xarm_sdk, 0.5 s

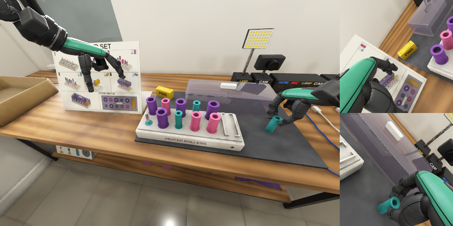R 542 -264 71, 0 0 -100, 97 26 0, 16, tips 14 30 124, 24 62 126, 6 62 125, -10 40 63, -21 39 57. L 537 303 187, 2 0 -100, -86 50 -1, 96, tips 15 9 124, 24 -103 125, 6 -102 125, -10 -40 66, -21 -39 60. Base. Camera 230 18 358, 71 17 -69, 18 -98 -6
right.set_servo_cartesian([541.7, -264.0, 71.2, -179.9, -0.1, 105.1])
right.set_gripper_position(145)
right.move_thumb(14.4, 30.3, 124.3)
right.move_index(24.4, 61.7, 125.8)
right.move_middle(6.5, 61.8, 125.2)
right.move_ring(-9.5, 40.2, 63.0)
right.move_little(-20.9, 39.1, 57.2)
left.set_servo_cartesian([536.5, 303.1, 186.7, -179.2, 0.4, -120.2])
left.set_gripper_position(850)
left.move_thumb(15.4, 9.0, 123.9)
left.move_index(24.2, -102.6, 125.3)
left.move_middle(6.2, -102.3, 125.3)
left.move_ring(-10.1, -40.5, 66.1)
left.move_little(-21.1, -39.0, 59.7)
base.move(0.0, 0.0, 0.0)

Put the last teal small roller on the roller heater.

right.set_servo_cartesian([534.2, -214.7, 142.3, -180.0, 0.1, 109.7])
right.set_gripper_position(17)
right.move_thumb(16.4, 41.1, 121.6)
right.move_index(23.2, 55.7, 123.9)
right.move_middle(6.3, 58.0, 124.0)
right.move_ring(-9.5, 40.3, 58.2)
right.move_little(-20.8, 39.9, 53.5)
left.move_thumb(15.5, 9.1, 123.9)
left.move_index(24.2, -102.7, 125.8)
left.move_middle(6.1, -102.0, 124.8)
left.move_ring(-10.1, -40.5, 66.2)
left.move_little(-21.6, -38.8, 59.8)
base.move(0.1, -0.1, 0.0)
